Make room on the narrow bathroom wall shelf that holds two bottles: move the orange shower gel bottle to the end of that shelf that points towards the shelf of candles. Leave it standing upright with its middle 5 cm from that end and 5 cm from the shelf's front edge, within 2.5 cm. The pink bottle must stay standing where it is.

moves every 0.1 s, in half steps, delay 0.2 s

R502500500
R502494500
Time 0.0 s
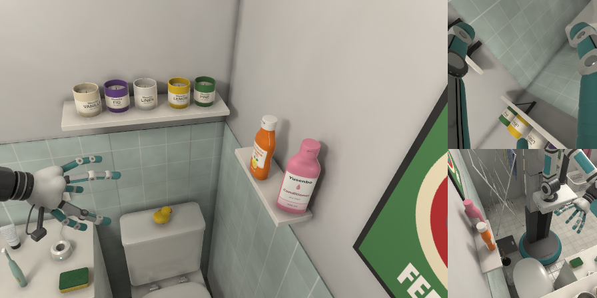C538 R434647383569556547447495584158t500410647i585472647m553573647r447573647l415472647e445580273

R502484500e500484500
R504470500e500468500
R504456500e500458500
R504446500e502458496
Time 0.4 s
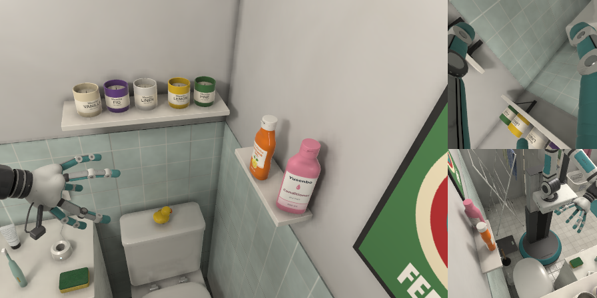C538 R434644383569556547447495584158t500410647i585472647m553573647r447573647l415472647e445579273

R502448500e502458498
R502456498e500458500
R502460500e500458500
R502460500e500458500
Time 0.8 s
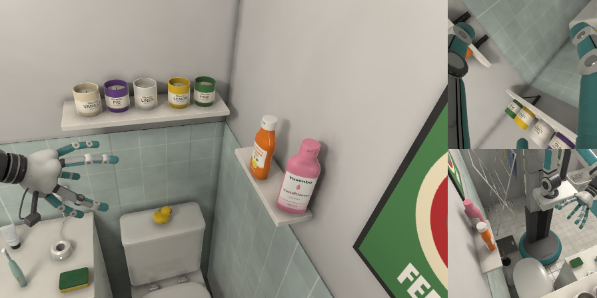C538 R434634383569556547447495584158t500410647i585472647m553573647r447573647l415472647e445570273

R504458500e500458500
R504458500e500458500
R504458500e500458500
R502460500e500458500
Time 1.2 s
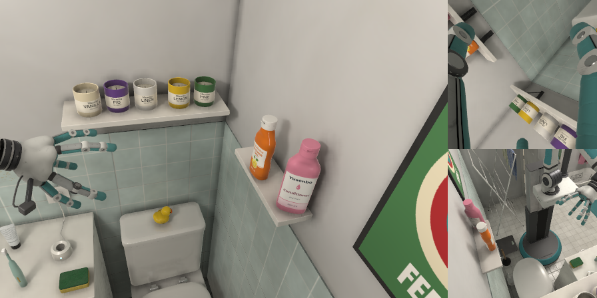C538 R434625383569556547447495584158t500410647i585472647m553573647r447573647l415472647e445561273

R502466500e498458502
R502478500e498464504
hold
hold
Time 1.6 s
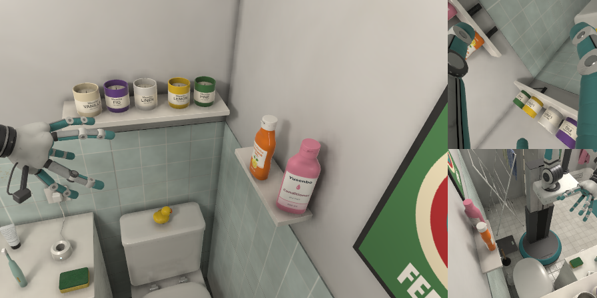C538 R434617383569556547447495584158t500410647i585472647m553573647r447573647l415472647e445552273

hold
hold
hold
R526490505498502506500t500503500i497501500m498498500r502498500l503501500
R549482514496506510500t500506500i494502500m496495500r504495500l506502500
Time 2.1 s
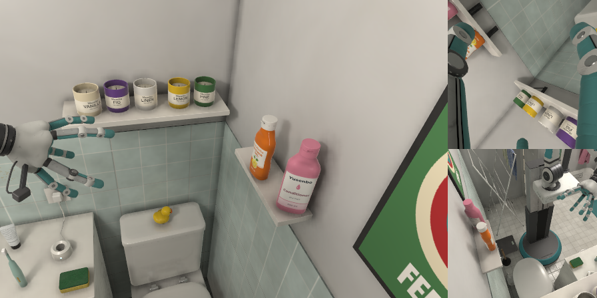C538 R434617383569556547447495584158t500410647i585472647m553573647r447573647l415472647e445550274

R573476521495508514500t500509500i492503500m495493500r505493500l508503500
R587474526495510518500t500510500i491503500m494492500r506492500l509503500
R597470529493512518500t500509500i490503500m494492500r506492500l510503500
R603470531493512518500t500507500i490503500m494491500r506491500l510503500
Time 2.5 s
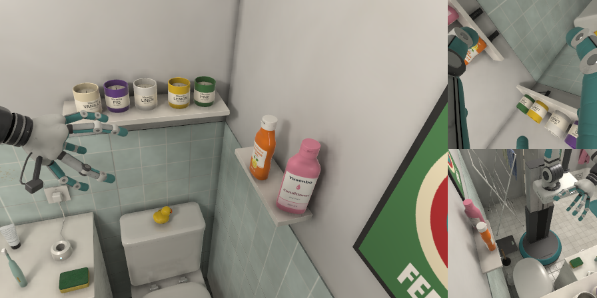C538 R443614385567561543450494586151t500417647i579474647m549568647r451568647l421474647e445550271

R605468533495512516500t500505500i490503500m494491500r506491500l510503500
R607468533497514516500t500505500i490503500m494491500r506491500l510503500
R607468533497514514500t500506500i490503500m494491500r506491500l510503500
R606470535497514512500t500507500i490504500m494491500r506491500l510504500
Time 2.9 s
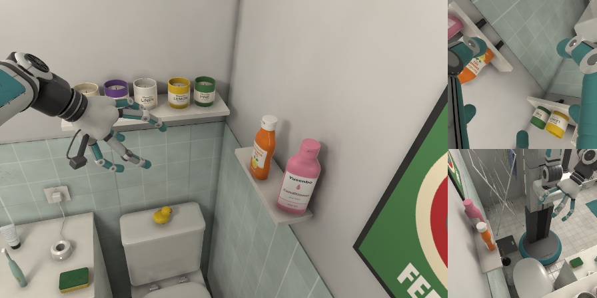C538 R464608391561571534459491591126t500427647i567478647m541557647r459557647l433478647e441550270

R607468533500512510500t500508500i489504500m493491500r507491500l511504500
R607468533500512510500t500509500i489504500m493491500r507491500l511504500
R605468531502514510500t500509500i489503500m493491500r507491500l511503500
R605470531502514508500t500509500i495501500m497496500r503496500l505501500
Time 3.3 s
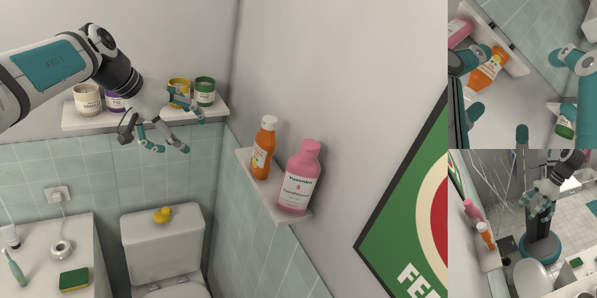C538 R486602398557578527469489594104t500435647i555482647m534546647r466546647l445482647e439549280

R605470531504512506500t500508500i495502500m497496500r503496500l505502500
R603470531504512504500t500509500
R591472526506512502500t500505500
R577478522506510502500t500506500
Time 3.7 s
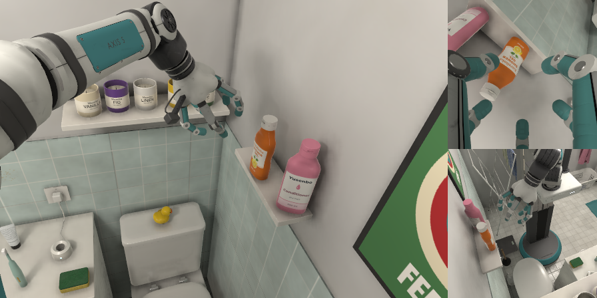C538 R509596405553582523479487597084t500447647i546485647m528539647r472539647l454485647e443550294

R557482515504506502500t500504499i494502499m496495499r504495499l506502499
R540486510504504500500t500502500i499500500m499499500r501499500l501500500
R520490503t500501500
Ri502499500l498499500
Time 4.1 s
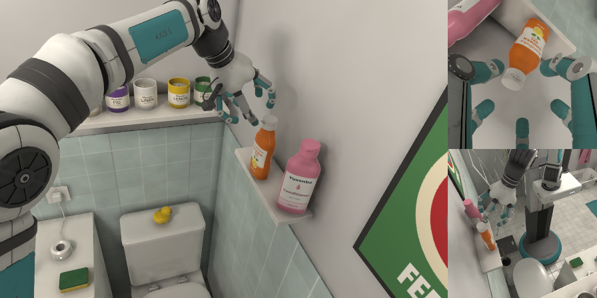C538 R526591410552583521486483598074t500454647i542487647m526536647r474536647l458487647e450553305

R498498498m501501500r499501500
R498498498
R502500498
R514504503
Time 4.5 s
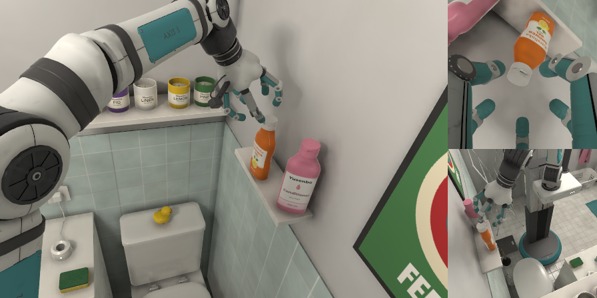C538 R528590410553582522487482598073t500455647i542486647m526536647r474536647l458486647e451553306

R528512507
R538526510
R540536510500502500500
R530540507
